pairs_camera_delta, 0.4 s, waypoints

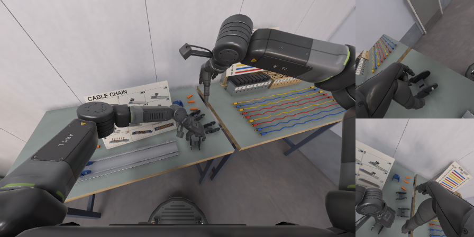R 105 -116 479, 0 67 74, 0 -74 67, 96, tips 15 -12 123, 21 106 124, 4 106 125, -13 107 122, -28 104 102. L 100 119 679, 0 67 74, -100 -4 3, 48, tips 15 -5 124, 15 -91 126, 6 -44 74, -10 -40 66, -22 -39 60. Base. Head 0 48. Camera 624, 0 -67 -74

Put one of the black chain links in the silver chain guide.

R: position x=+0 y=+0 z=+0 rotation rx=+0.1 ry=+0.0 rz=+0.0 | L: position x=+0 y=+6 z=+6 rotation rx=+0.1 ry=+0.0 rz=-0.1 grip=-8 thumb thumb_x=+0 thumb_y=-7 thumb_z=+0 index index_x=+0 index_y=+5 index_z=+0 middle middle_x=+0 middle_y=+0 middle_z=+0 ring ring_x=+0 ring_y=+0 ring_z=+0 little little_x=+0 little_y=+0 little_z=+0 | head pan=+0.1 tilt=+0.0
